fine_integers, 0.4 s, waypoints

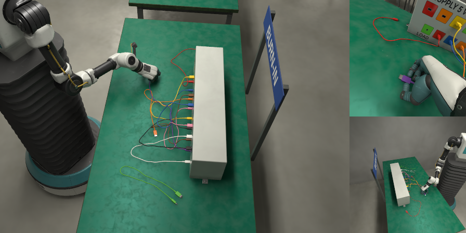R 442 -363 -5, 25 16 -96, 55 -84 0, 9, tips 18 28 105, 18 60 107, 7 43 74, -10 40 66, -22 39 59. Base. Camera -457 -1180 1344, 47 33 -82, 62 -79 3
44176,-36330,-489,-28966,-8669,-4386,904,1768,2761,10538,1819,5982,10723,653,4349,7415,-1011,4033,6598,-2160,3928,5916,0,0,0

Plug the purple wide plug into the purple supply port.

43922,-36235,-957,-28976,-8539,-4262,747,1682,2647,10601,1937,5350,10849,651,4346,7376,-1014,4039,6610,-2083,3951,5845,-31,-23,1
